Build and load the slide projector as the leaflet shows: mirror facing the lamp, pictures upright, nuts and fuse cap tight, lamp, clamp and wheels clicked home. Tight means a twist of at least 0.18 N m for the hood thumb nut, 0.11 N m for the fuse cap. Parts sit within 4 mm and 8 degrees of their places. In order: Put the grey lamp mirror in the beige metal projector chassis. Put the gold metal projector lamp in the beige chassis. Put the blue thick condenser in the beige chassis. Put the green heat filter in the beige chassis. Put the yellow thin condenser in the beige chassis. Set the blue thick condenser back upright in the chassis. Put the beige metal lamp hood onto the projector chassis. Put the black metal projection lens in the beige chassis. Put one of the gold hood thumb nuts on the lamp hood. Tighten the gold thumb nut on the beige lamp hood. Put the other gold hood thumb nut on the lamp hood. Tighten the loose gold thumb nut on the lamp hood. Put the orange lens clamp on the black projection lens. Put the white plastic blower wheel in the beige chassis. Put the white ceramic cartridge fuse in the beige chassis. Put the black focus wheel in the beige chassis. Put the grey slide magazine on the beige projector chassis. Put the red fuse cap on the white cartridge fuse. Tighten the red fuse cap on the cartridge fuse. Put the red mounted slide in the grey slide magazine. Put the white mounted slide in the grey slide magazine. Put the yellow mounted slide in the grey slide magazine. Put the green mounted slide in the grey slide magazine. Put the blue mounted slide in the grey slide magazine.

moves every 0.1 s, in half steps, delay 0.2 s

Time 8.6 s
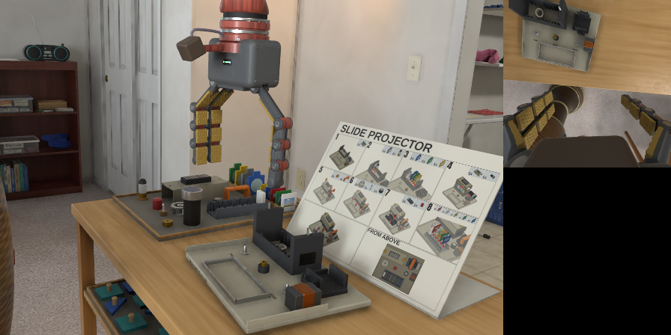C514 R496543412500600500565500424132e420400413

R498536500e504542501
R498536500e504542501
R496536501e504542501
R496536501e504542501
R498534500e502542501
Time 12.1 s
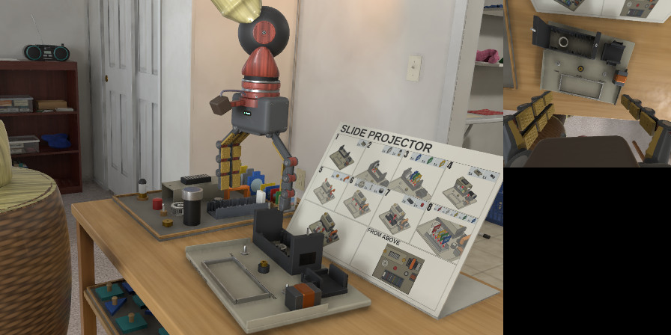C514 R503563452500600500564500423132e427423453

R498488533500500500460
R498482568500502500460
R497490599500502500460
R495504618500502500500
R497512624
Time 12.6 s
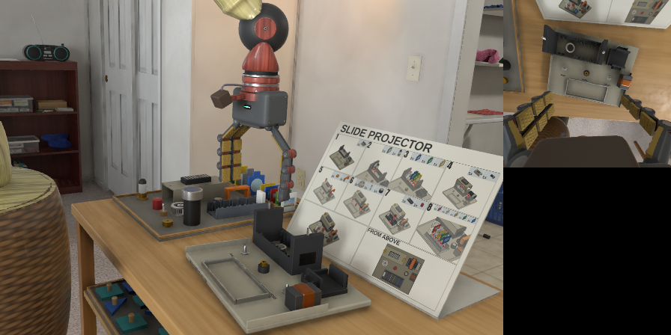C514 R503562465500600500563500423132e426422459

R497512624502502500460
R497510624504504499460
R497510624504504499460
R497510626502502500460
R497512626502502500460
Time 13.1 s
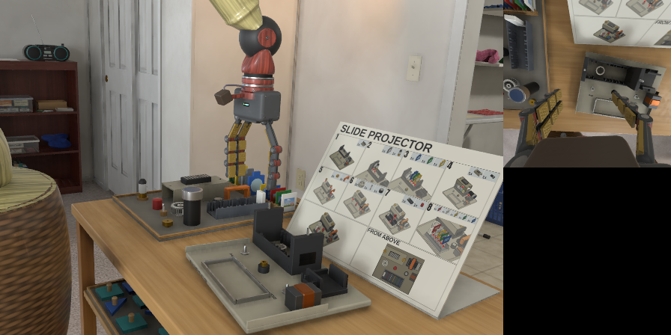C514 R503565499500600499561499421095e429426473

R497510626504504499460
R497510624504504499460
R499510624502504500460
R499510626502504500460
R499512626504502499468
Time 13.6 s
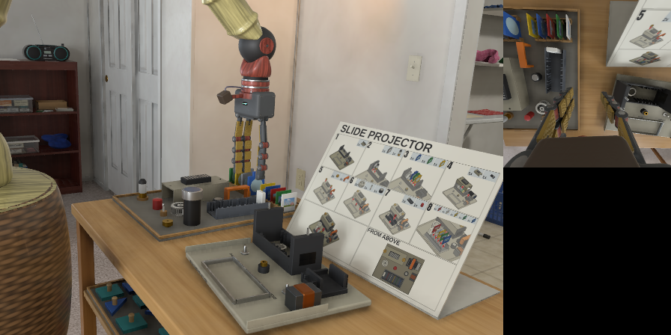C514 R503569530500600499559499419053e433432487

R499512624504502501500
R499510624502504501500
R501510623502504500500
R501510623
R498512622504502499500
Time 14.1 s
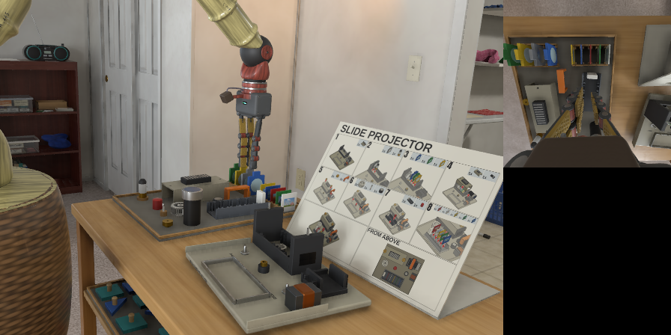C514 R502573565499600498556499417017e436443506

R499512617504504499500
R501512607
R501518582
R500522553
R501514522
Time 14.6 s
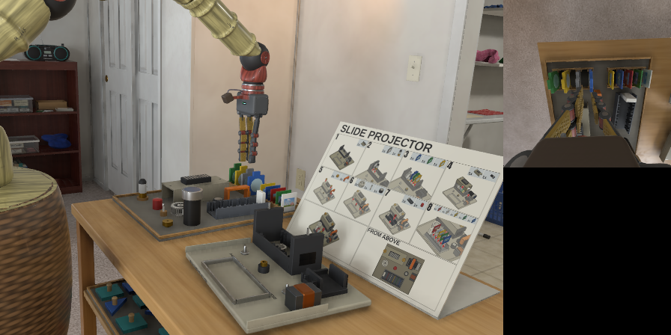C514 R502577598499600499554499416017e439464527

R501500504
hold
hold
hold
hold
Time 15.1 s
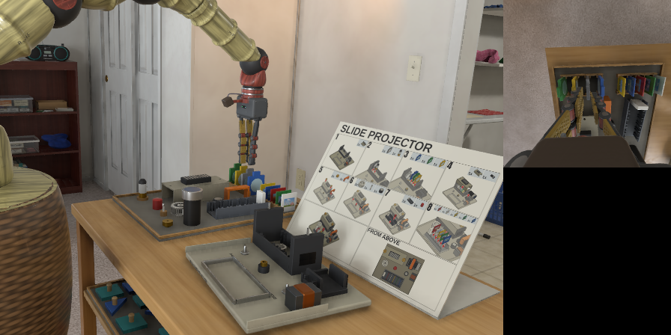C514 R502579601499600500554500416017e439466529

hold
R501494496
hold
hold
hold
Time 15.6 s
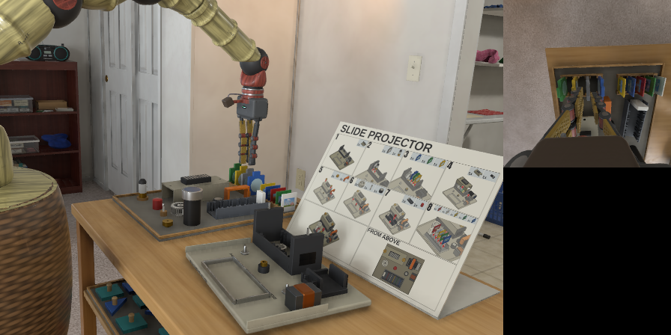C514 R503579602499600500554500416017e440467528

R501514496500502500500
R505530497499502502500
R503536495499502502500
R501528498500502500483
R499516496
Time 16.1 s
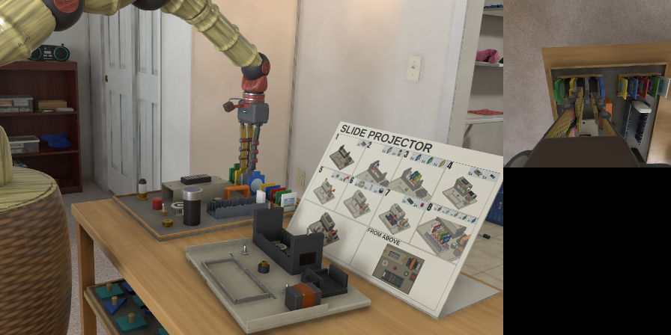C514 R503585601498600499553500415017e441471530

hold
hold
hold
hold
hold
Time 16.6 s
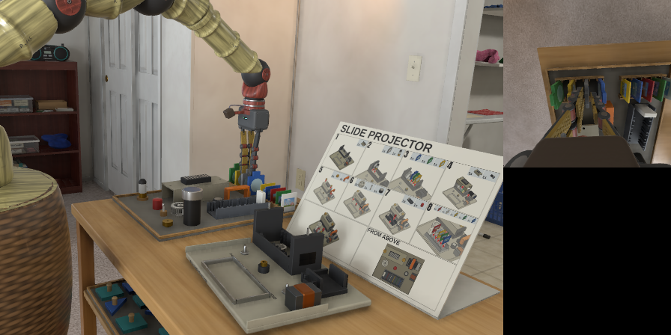C514 R503588601499600499553500415008e441472530

hold
hold
hold
R499492496
R499470496
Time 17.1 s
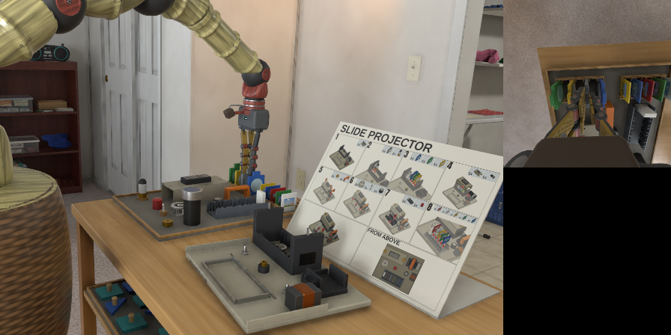C514 R503588601499600499553500415007e442472530

R499440496
R500408490
R501392477
R505400443500502500500
R510424411
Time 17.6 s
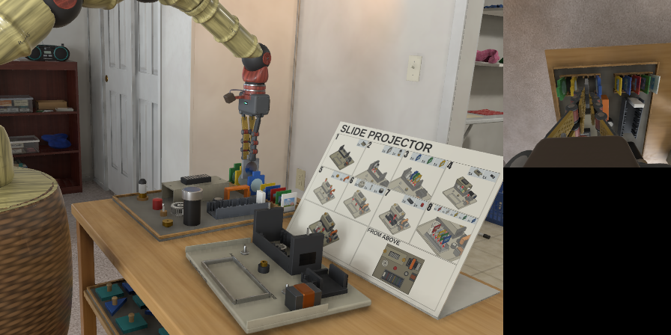C514 R503571599499600500553500415007e439462526

R512452388500504502500
R515470381499504502500
R514482377498504500500
R514488377498504500500
R512492376498504500500
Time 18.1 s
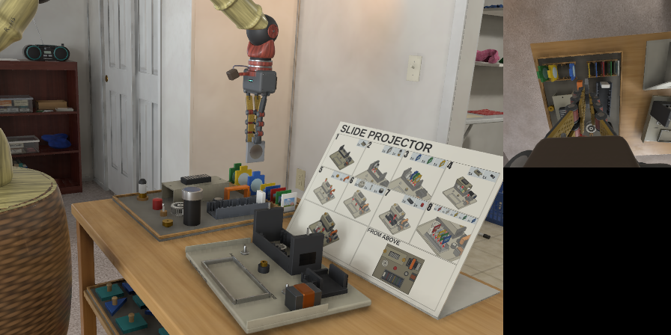C514 R507558571499600500550501413007e436443508

R512490376498506500500
R512490376
R514490377498504500500
R514492377498504500500
R514492377498504500500
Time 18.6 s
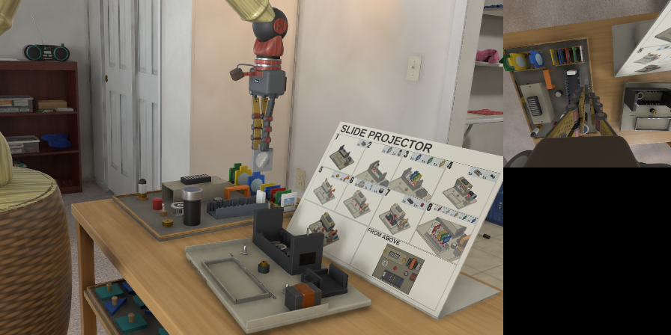C514 R510557538499600500546501411007e434433490

R512492378498504500500
R512492378498504499500
R512496378498504499500
R511504384498504500500
R506540422
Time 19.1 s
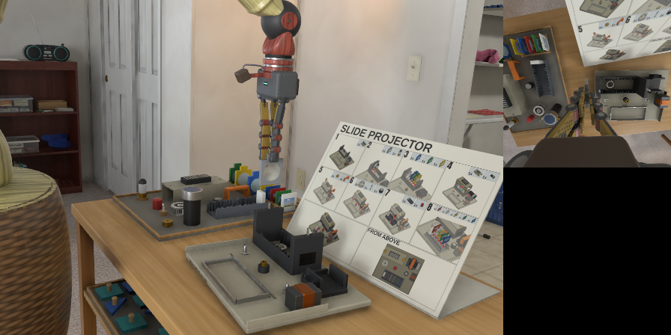C514 R514556505499600501543501410007e432428475

R502574465
R498580492
R499560502
R496530501
hold
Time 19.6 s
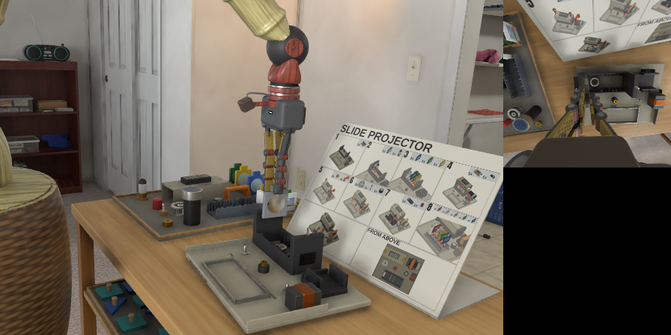C514 R515572494498600499542500409007e440434473

hold
hold
R498498500
hold
R497498503
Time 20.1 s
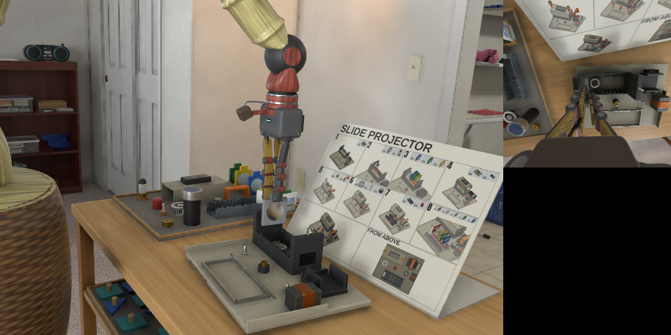C514 R515573494499600500542500409007e440434473

R495496503
hold
hold
hold
R498498500500500498500
R498502500499502496500
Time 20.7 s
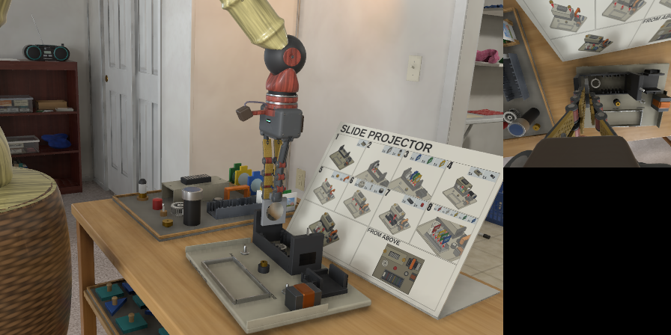C514 R515573495499600500542500409007e440434473

R498504500
R498506500
R498506500
R496508501
R496508501
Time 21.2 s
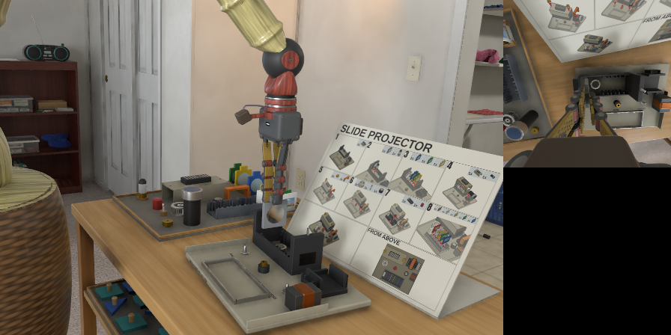C514 R515575495500600499541499409007e441435473

R496508501
R498508500
R498508499
R498506499
R498506500
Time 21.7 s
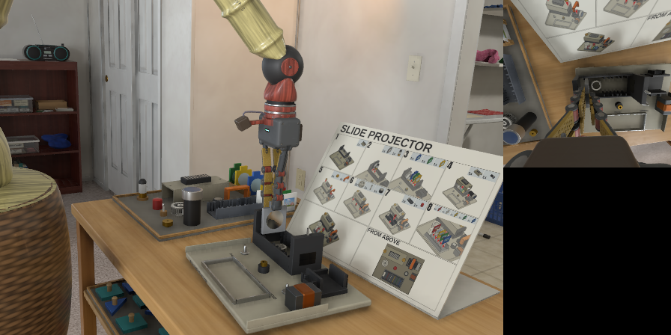C514 R515578495500600499541499409007e442436474

R496506501
R496508501
R498508499
R498508500
R498506500
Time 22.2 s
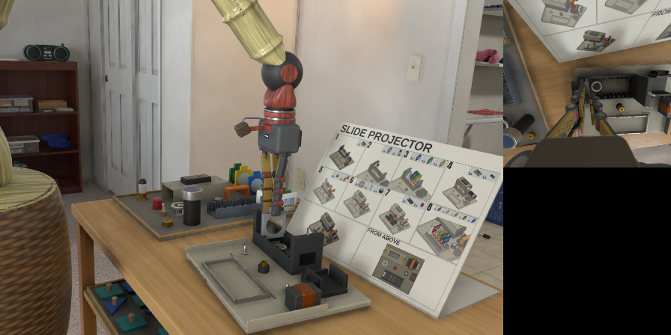C514 R515581495500600499541499409007e443438474

R496508501
R496508499
R496508499
R498506500
R498508500
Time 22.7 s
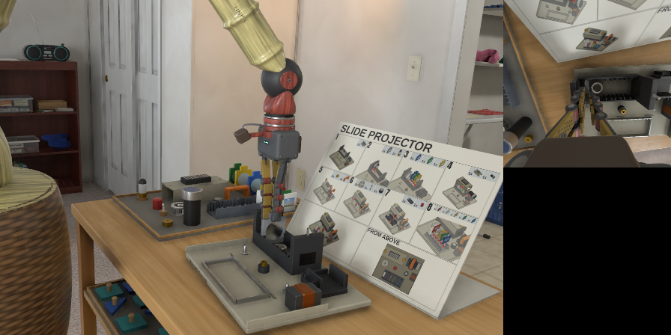C514 R515584495500600499541499409007e445439475

R496510501
R496494501
hold
hold
hold
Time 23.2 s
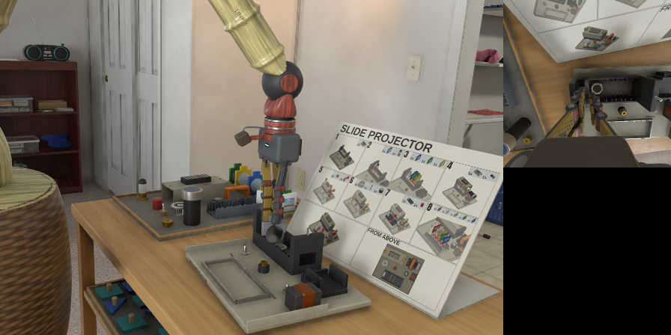C514 R515585495500600500541500409007e446440475

hold
hold
R496494501500500500510
R496494501500500500505
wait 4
R497486503
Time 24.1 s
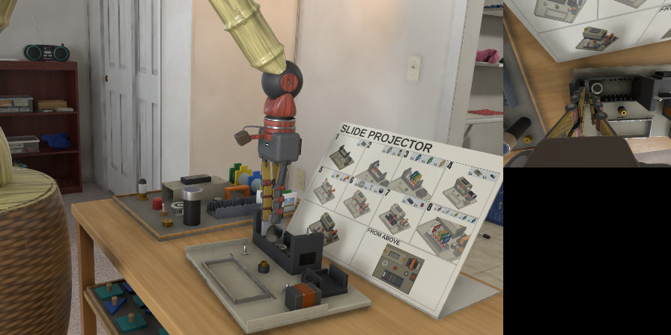C514 R515585495500600499541500409010e445440475

R496464501
R493436504500500498521
R488412509
R471414525
R440444551
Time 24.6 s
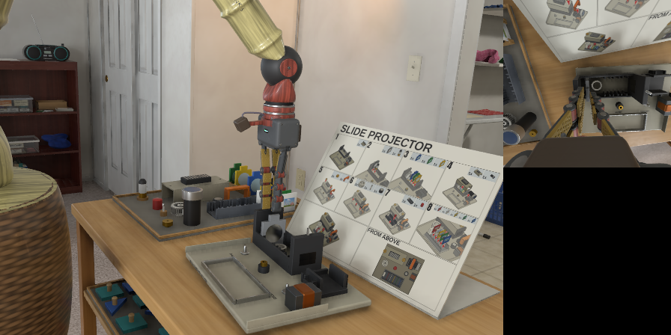C514 R514573496501600499541499409012e438433473

R419478573500502502500
R410494581
R410500581
R410502579500500502500
R410500579
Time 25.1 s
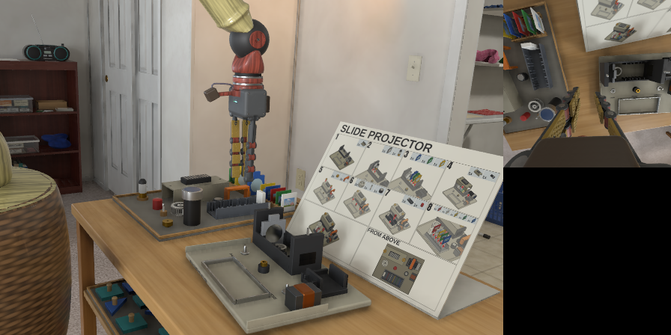C514 R494566514501600499540499409033e424426479

R410502579
R410502579
R410502579
R412502579
R412504579
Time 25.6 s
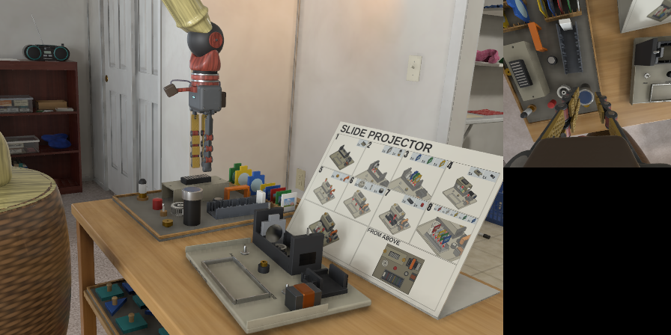C514 R470567536501600499540498409033e413424488

R412504579503502503500
R412504579
R411508577
R413514576
R421528572
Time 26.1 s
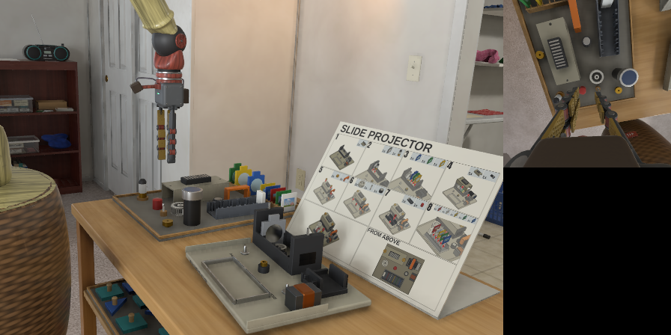C514 R446569558500600499540499408033e404425498

R430546562
R449558545
R471556523
R489542507
R498518499
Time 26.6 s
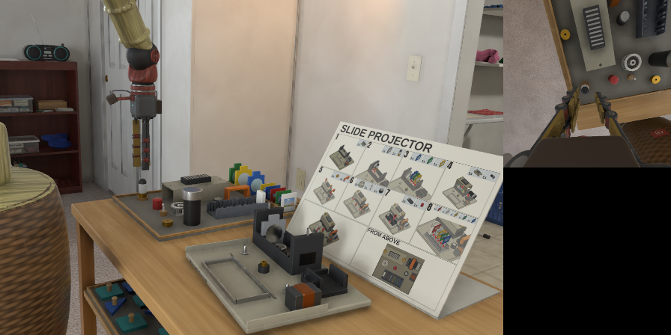C514 R430580573500600499540499408033e401431509

hold
hold
R500498498
hold
hold
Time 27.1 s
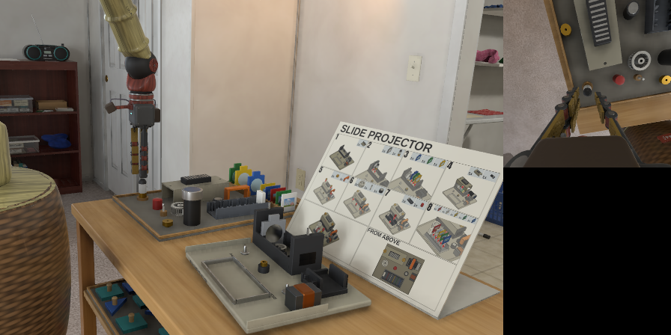C514 R429584573500600500540500408033e402434512

R501498496
hold
R501496496
hold
hold
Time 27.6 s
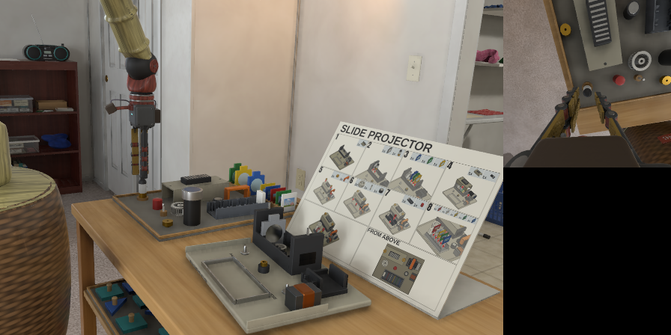C514 R430584573499600500540500408033e402434512

R500512498
R500528498
R499534496500500502500
R499528496500500502467
R501514496
hold
